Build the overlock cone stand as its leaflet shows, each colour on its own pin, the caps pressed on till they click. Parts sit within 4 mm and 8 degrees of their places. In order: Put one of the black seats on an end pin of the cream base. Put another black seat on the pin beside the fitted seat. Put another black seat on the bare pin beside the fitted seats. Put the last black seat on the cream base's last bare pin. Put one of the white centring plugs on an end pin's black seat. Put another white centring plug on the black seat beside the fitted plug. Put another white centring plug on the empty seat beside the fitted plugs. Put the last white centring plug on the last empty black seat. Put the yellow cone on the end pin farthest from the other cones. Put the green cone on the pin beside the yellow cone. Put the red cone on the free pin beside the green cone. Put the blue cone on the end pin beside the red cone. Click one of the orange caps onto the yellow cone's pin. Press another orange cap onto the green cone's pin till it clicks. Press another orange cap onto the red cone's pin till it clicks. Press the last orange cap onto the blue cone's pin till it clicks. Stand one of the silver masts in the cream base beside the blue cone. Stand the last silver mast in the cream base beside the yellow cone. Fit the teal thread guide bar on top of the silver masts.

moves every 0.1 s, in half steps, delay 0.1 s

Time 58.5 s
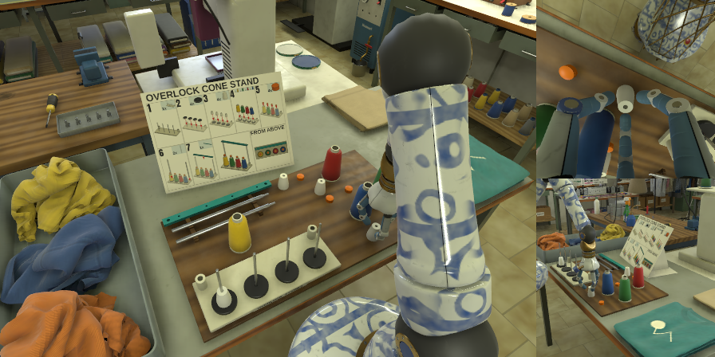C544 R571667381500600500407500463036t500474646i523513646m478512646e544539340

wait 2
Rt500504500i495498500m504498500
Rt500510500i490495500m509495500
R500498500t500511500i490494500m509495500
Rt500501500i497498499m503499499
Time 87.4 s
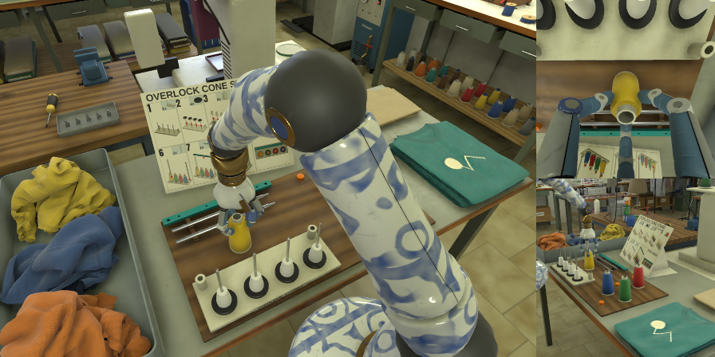C544 R483654376500600500400500506038t500473646i524514646m476514647e513540321

R500464496
R499438486
R496420470
R493412458t500511496i487493495m513492494
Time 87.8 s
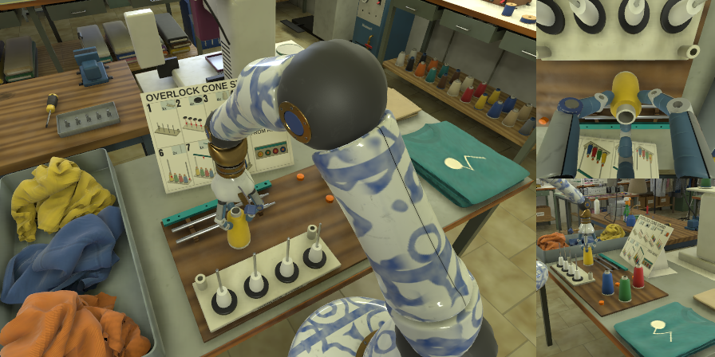C544 R482645374500600500400500506039t500473647i524514646m476514647e516537317

R490414451t500513495i485492494m515491493
R490416447t500514494i484491492m517490492
R489418443t500514495i484491493
R489420437
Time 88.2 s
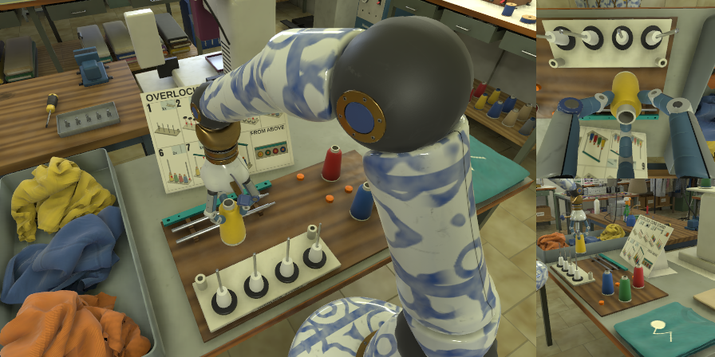C544 R481627363500600501400500506038t500474646i523514646m476514646e526529307

R488426431t500513495
R486438423
R485456415
R485478417
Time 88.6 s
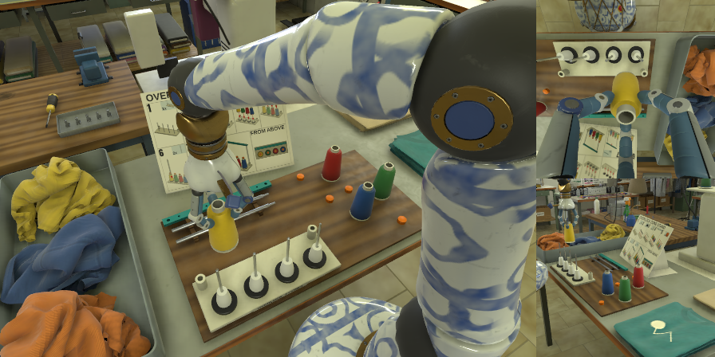C544 R478612348500600501400499506038t500474646i523514646m476514646e537524299

R488500431
R490510453
R494508478
hold
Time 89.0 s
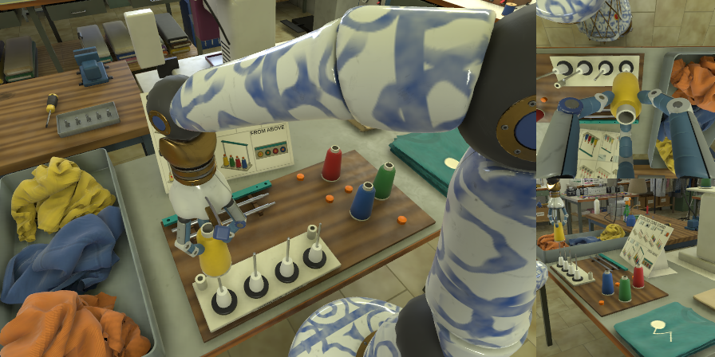C544 R476612335500600501400500506038t500474646i523514646m476514646e542523295

hold
hold
R502504500
R502508500
R502514500
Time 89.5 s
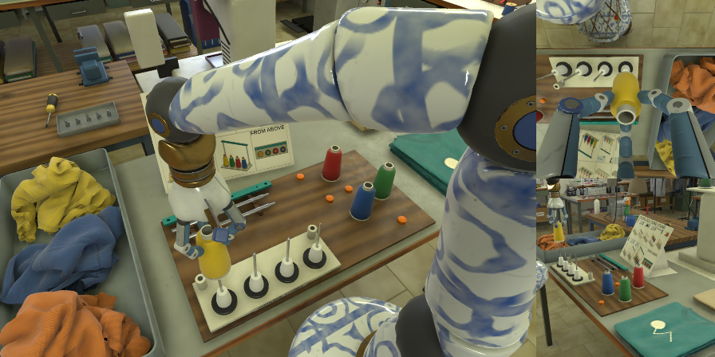C544 R476613335500600500400500506038t500474646i523514646m476514646e542523295

R502518500500500502500
R502524500
R500530500
R500552500
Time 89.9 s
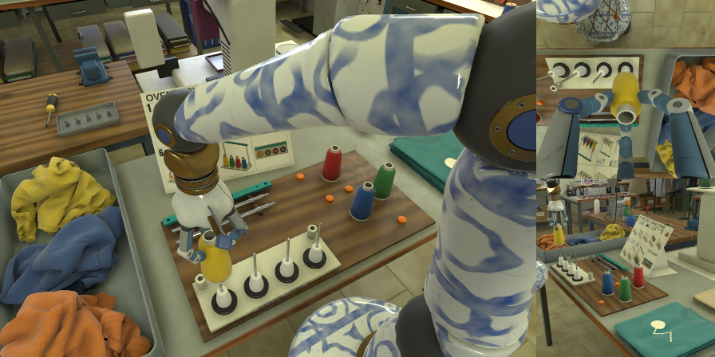C544 R477617335499600500400499506038t500474646i523514646m476514646e541523296

R500576500
R500588500
R500590500e446516506
R502580500
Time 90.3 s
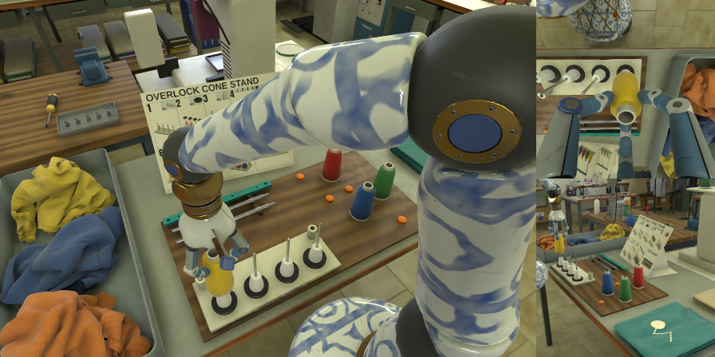C544 R476632335500600500400500506038t500474646i523514646m476514646e533525298

R502566500
R502546500
R500528500
R500514500
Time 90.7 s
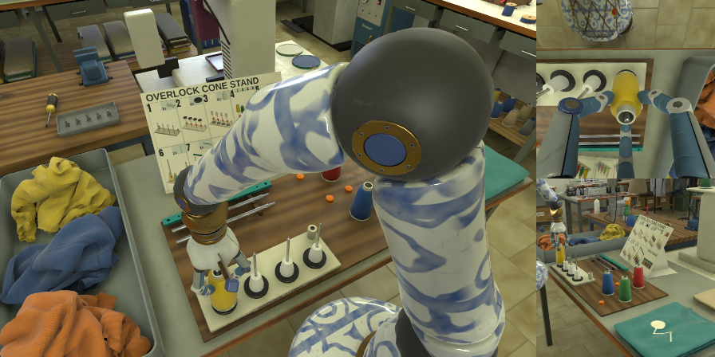C544 R476647335500600500400500506038t500474646i523514646m476514646e524528299

Ri484492493m516489492
hold
hold
Rt500507498i492496497m509494497
